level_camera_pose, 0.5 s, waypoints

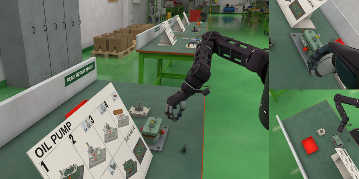R 166 451 902, -1 100 -1, -98 -1 -20, 8, tips 12 28 104, 21 48 105, 5 50 105, -8 36 48, -18 35 43. Base. Camera 1375, 0 34 94, 100 -1 0
R542613475499600499402499480008t500500500i500500500m500500500r500500500l500500500 B500500500

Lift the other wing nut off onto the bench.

R544620475500600499401500515000t501509497i499495499m500496498
